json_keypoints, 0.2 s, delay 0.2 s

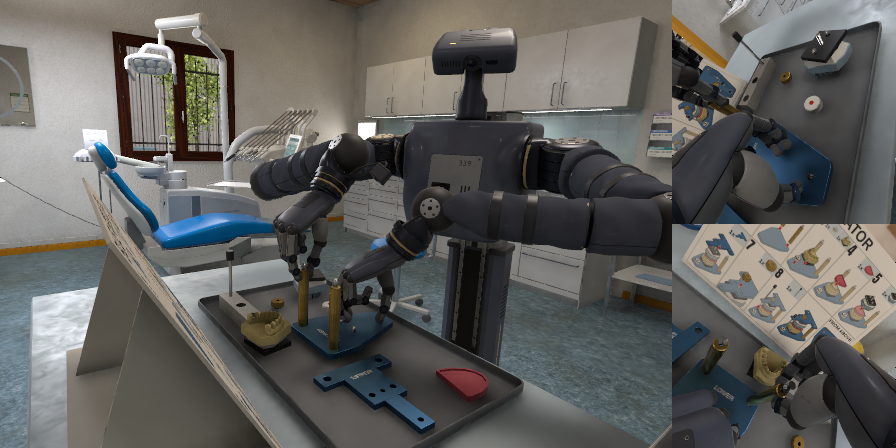R 553 -62 113, 0 0 -100, 98 -19 0, 4, tips 12 32 124, 17 57 125, 7 45 63, -10 43 56, -22 42 51. L 469 8 33, 0 0 -100, -49 87 0, 40, tips 16 -20 124, 24 -75 125, 6 -74 125, -9 -40 66, -22 -39 59. Camera 1031 390 330, -76 -61 -20, -63 77 3
{"right": {"points": [553.1, -61.6, 232.8, 541.5, -59.4, 112.7, 565.4, -64.1, 112.8], "thumb": [12.2, 31.9, 123.7], "index": [17.4, 56.9, 124.8], "middle": [6.8, 45.5, 62.8], "ring": [-9.9, 43.2, 56.1], "little": [-21.8, 41.6, 50.6]}, "left": {"points": [468.5, 8.2, 152.7, 454.1, 33.8, 32.6, 483.3, -18.0, 32.8], "thumb": [15.7, -20.0, 124.4], "index": [23.6, -74.8, 124.9], "middle": [6.0, -74.1, 125.5], "ring": [-9.5, -40.4, 66.0], "little": [-21.7, -39.3, 59.2]}}

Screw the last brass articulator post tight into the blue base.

{"right": {"points": [554.1, -61.7, 231.7, 538.9, -58.8, 111.6, 569.8, -65.0, 111.7], "thumb": [12.5, 25.9, 123.8], "index": [16.9, 63.5, 125.0], "middle": [6.8, 45.0, 63.7], "ring": [-10.0, 43.0, 56.0], "little": [-21.4, 41.6, 50.5]}, "left": {"points": [469.0, 8.2, 151.2, 454.3, 34.5, 31.1, 484.1, -18.5, 31.2], "thumb": [14.9, -18.9, 124.5], "index": [23.6, -73.8, 124.9], "middle": [6.5, -74.8, 125.1], "ring": [-9.5, -40.4, 66.2], "little": [-21.5, -39.4, 59.0]}}
